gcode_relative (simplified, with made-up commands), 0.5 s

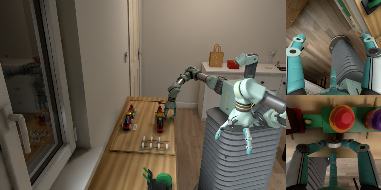R 361 -430 812, 13 -5 -99, -74 -67 -7, 37, tips 0 -27 147, 25 15 147, -20 11 145. L 364 398 1131, 0 0 -100, 85 -52 0, 142, tips 0 82 147, 71 -41 147, -71 -41 147. Base. Camera 965 1107 1697, -23 -89 -39, -97 25 0

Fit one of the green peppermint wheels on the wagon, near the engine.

T1 G91 G1 X1.2 Y1.8 Z0.4 A0.0 B0.0 C0.0 S36.6
T1 M100 (thumb) 0.0 -1.1 -0.2
T1 M100 (index) 0.3 1.3 0.3
T1 M100 (middle) -2.5 1.6 0.6
